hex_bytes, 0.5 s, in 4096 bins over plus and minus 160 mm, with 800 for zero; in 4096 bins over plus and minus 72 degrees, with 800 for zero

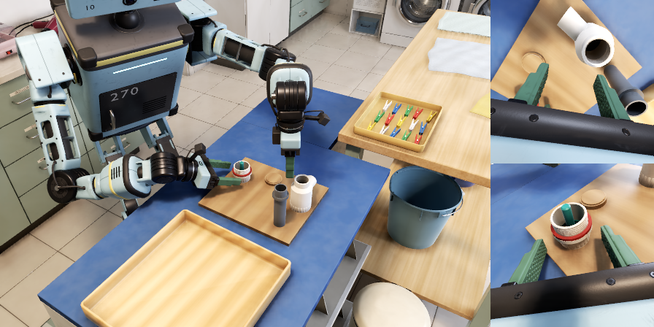R -58 786 954, 85 39 34, 38 -1 -93, 75. L 104 696 874, 3 100 0, -8 0 -100, 62. Base. Camera 829, -1 62 79, 100 2 0

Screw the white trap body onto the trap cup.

8077FF87B80080080051B9859227B780A7E05C86F3800800800
